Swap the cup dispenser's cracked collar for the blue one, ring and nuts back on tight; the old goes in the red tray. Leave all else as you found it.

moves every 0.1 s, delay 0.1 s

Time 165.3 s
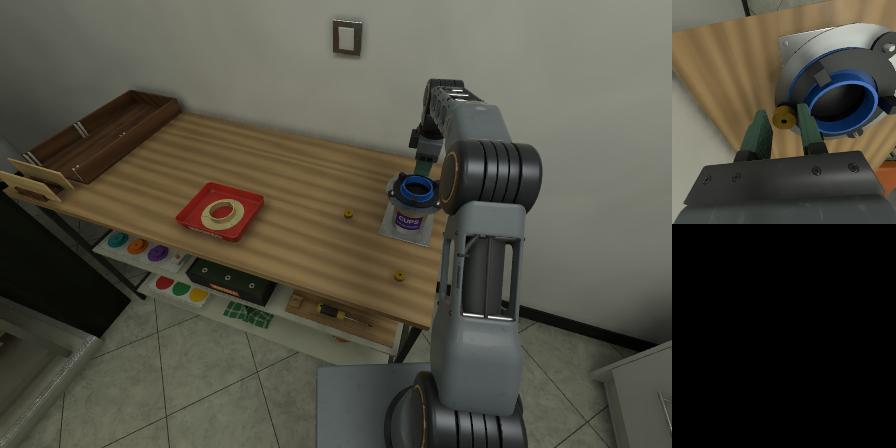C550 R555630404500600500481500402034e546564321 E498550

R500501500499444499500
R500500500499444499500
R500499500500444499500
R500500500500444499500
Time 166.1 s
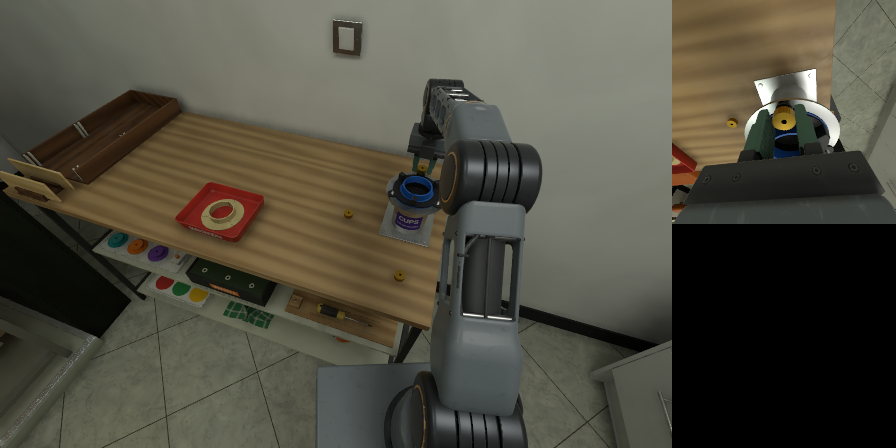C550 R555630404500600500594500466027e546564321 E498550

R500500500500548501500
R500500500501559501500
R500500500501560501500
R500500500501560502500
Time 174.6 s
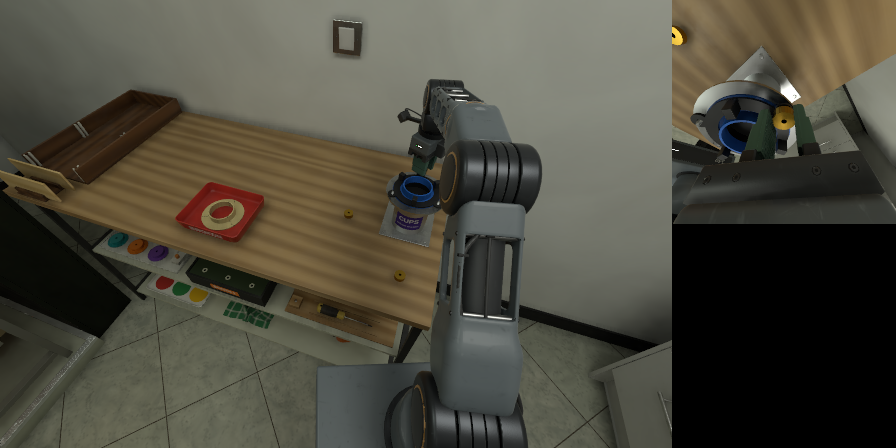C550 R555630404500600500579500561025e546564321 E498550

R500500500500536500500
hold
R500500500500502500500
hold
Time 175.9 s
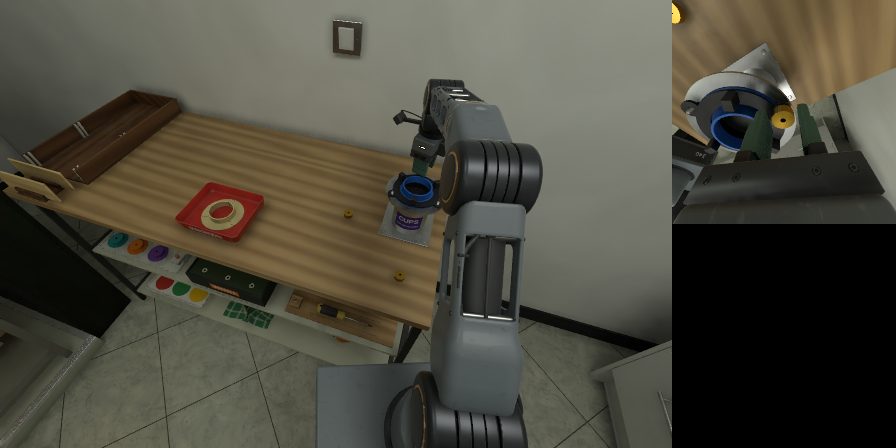C550 R555630404500600500560500580033e546564321 E498550

R500500500500440499500
R500500500500440499500
R500500500499440499500
R500500500499440498500
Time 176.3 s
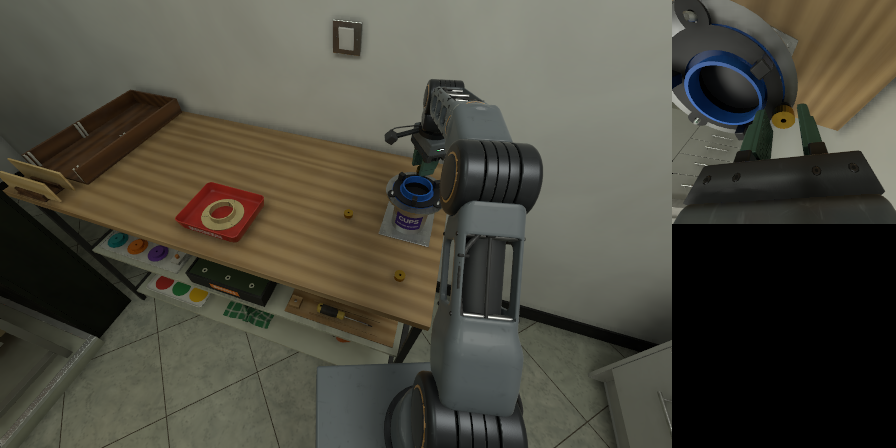C550 R555630404500600500464500593033e546564321 E498550

R500500500500439498500
R500500500500439499500
R500500500499440499500
R500500500499440499500
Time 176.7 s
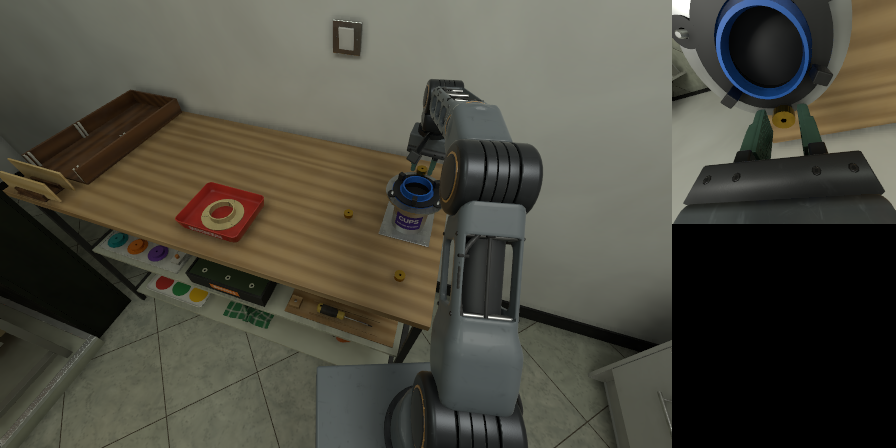C550 R555630404500600500405500530033e546563321 E498550

R500500500499440499500
R500500500500440499500
R500500500500440499500
R500500500500439499500
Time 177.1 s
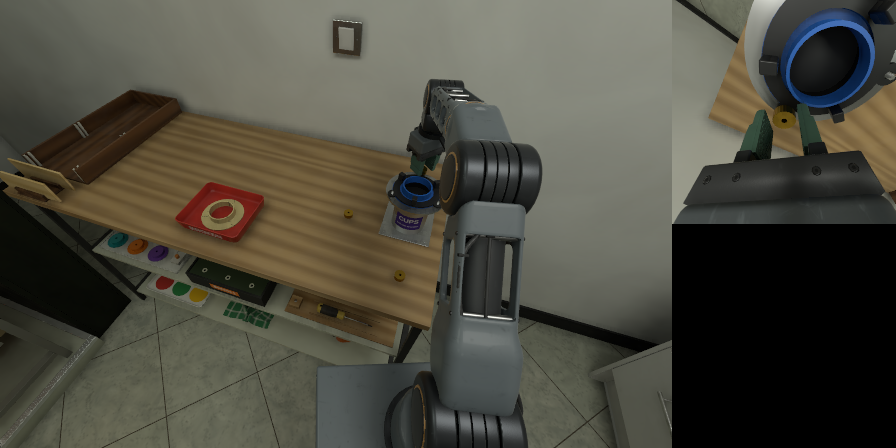C550 R555630404500600500417500444033e546564321 E498550

R500500500500439499500
R500500500500440498500
R500500500499440498500
R500499500499440499500
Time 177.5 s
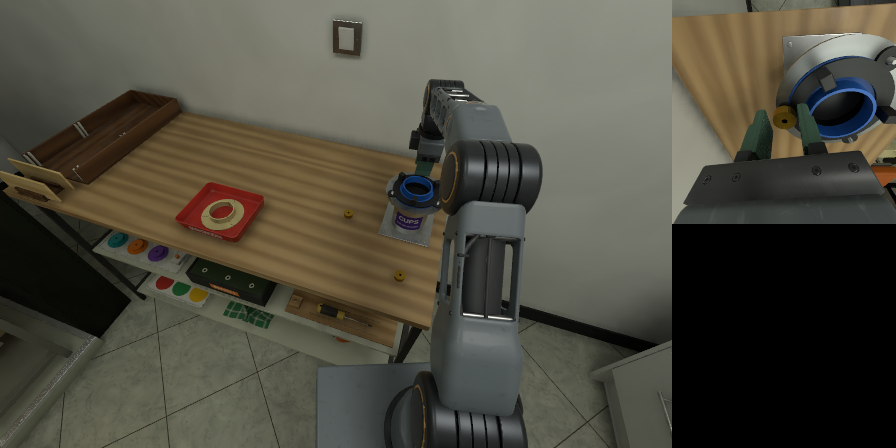C550 R555630404500600500492500400033e546564321 E498550

R500500500500440499500
R501500499500440499500
R500500499500439499500
R500500500500444499479
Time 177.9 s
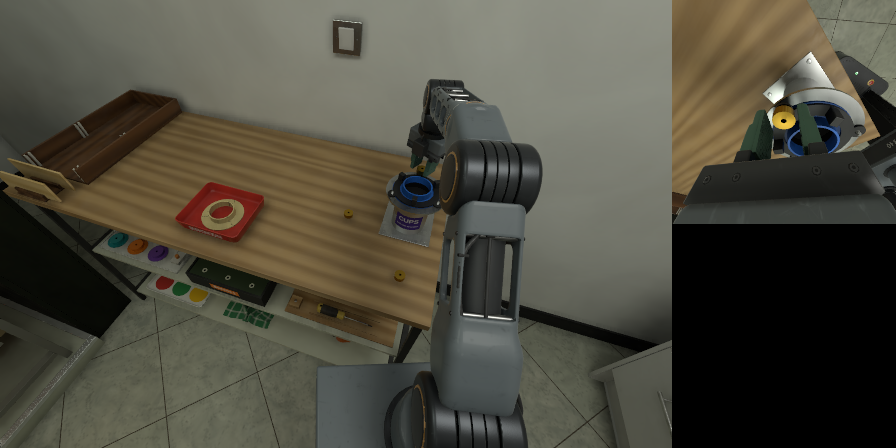C550 R555630404500600500573500431033e546564321 E498550

R500500500500466499500
R500500500500493500500
R500500500500524500500
R500500500500548501500
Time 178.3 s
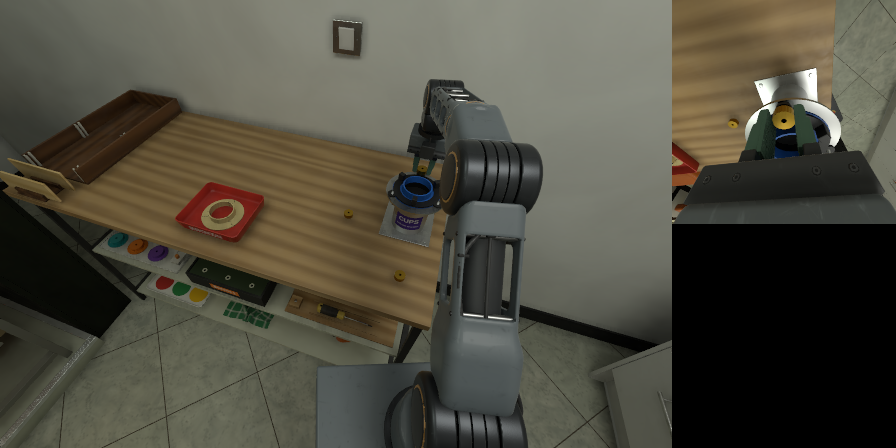C550 R555630404500600500592500460026e546564321 E498550

R500500500500558501500
R500500500500560501500
R500500500501561501500
R500500500501561502500
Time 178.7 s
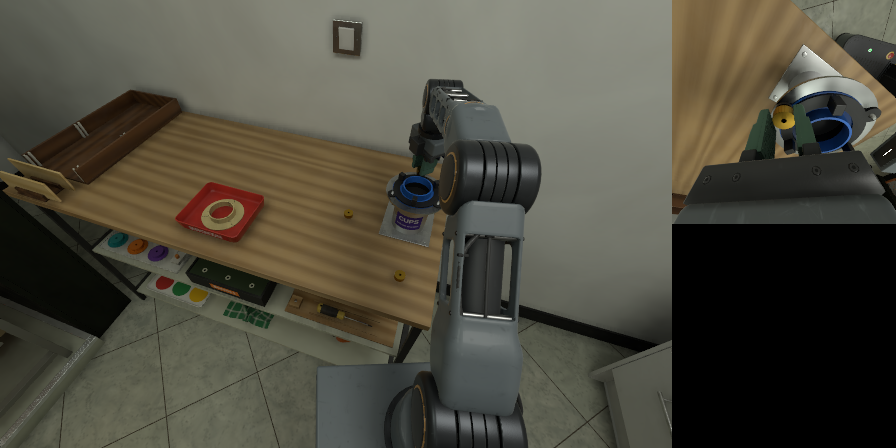C550 R555630404501600499531499405025e546564321 E498550

R500500500501560502500
R500500500501560501500
R500500500501561501500
R500500500501561501500
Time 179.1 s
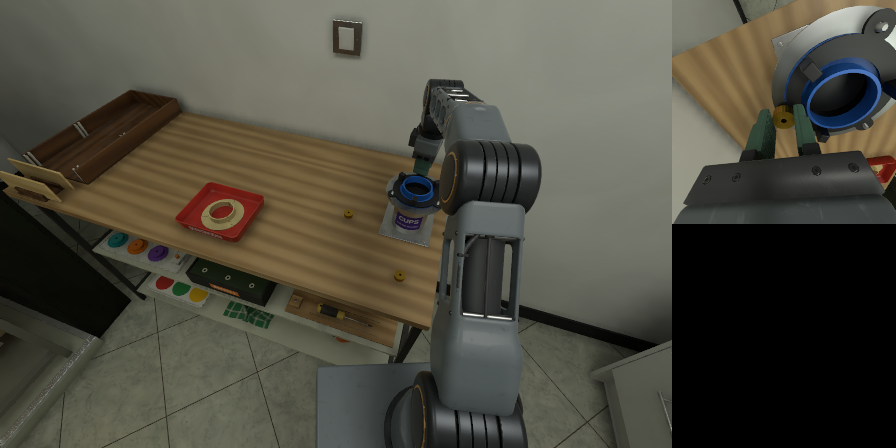C550 R555630404500600499445499417025e546564321 E498550

R500500500501560501500
R500500500501560501500
R500500500501560501500
R500500500501560501500
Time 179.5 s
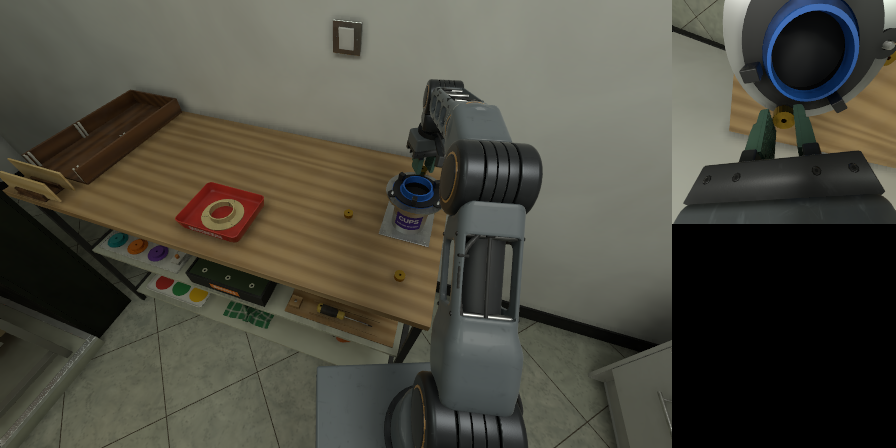C550 R555630404500600500402500480025e546564321 E498550

R500500500501561502500
R500500500501561502500
R500500500500561502500
R500500500501560502500
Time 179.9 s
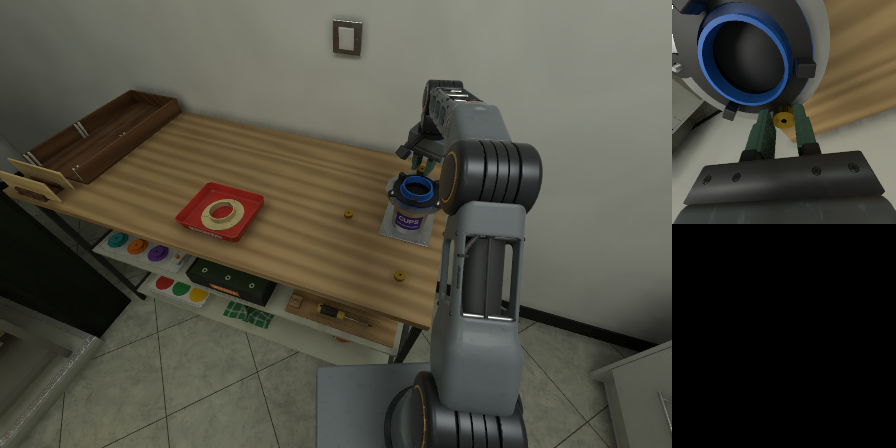C550 R555630404501600500431501572025e546564321 E498550

R500500500501561502500
R500500500501559502500
R500500500500477499500
hold
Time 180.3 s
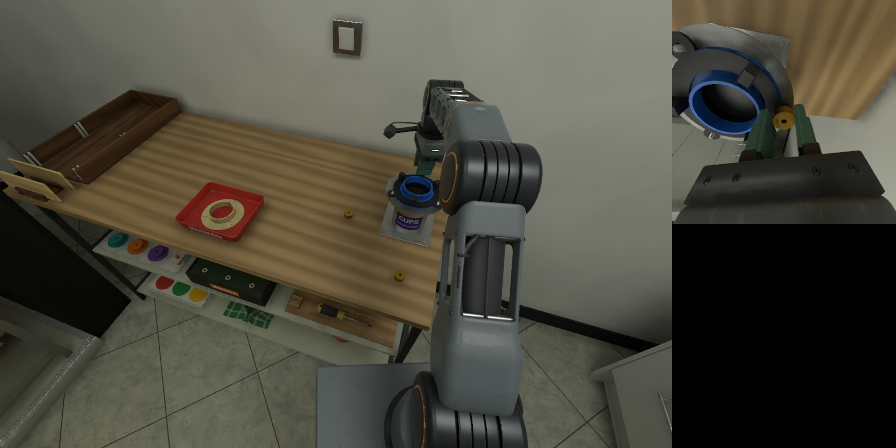C550 R555630404500600500500500600026e546564321 E498550

hold
hold
hold
R500500500500505500500
